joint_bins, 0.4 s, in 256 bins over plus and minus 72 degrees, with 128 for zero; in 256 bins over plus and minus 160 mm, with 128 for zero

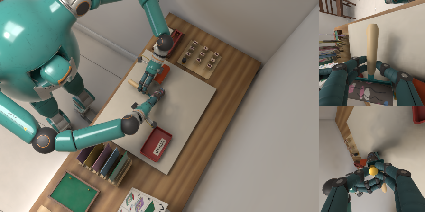R joints 84 13 -64 60 110 -56 142, 467 223 133, -17 73 -66, -11 -68 -72, 10, tips 0 -13 144, 12 14 145, -12 14 145. L joints 13 70 -13 111 107 -60 -60, 388 256 76, 19 -71 -67, -14 66 -74, 15, tips 0 15 144, 12 -17 146, -12 -17 147. Torso joints 483. Base. Camera 740 -150 1412, -17 28 -94, 72 69 7

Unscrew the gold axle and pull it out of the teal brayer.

126 127 133 129 121 125 48 0 128 128 128 128 128 128 128 128 128 128 128 128 128 128 128 128 2 128 128 128 128 128 128 128 128 128 128 128 128 128
